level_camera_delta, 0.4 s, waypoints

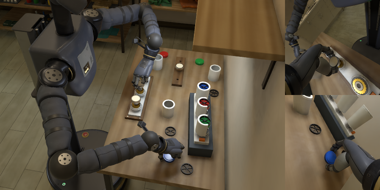R 117 1058 681, 2 100 0, 88 -2 47, 58, tips 15 10 124, 23 83 125, 6 83 125, -10 40 66, -21 39 59. L -10 978 1045, -1 100 -1, 53 1 85, 38, tips 16 -20 124, 24 -73 125, 7 -73 125, -10 -43 56, -22 -42 51. Base. Camera 1075, 0 71 70, 100 0 0

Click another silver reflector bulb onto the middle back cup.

R501501500500500500474t501517499i500491500m500491499r500500497l500500498 L500503500500500500485t501485497i499508498m500507498r500500500l501501501 B500500500
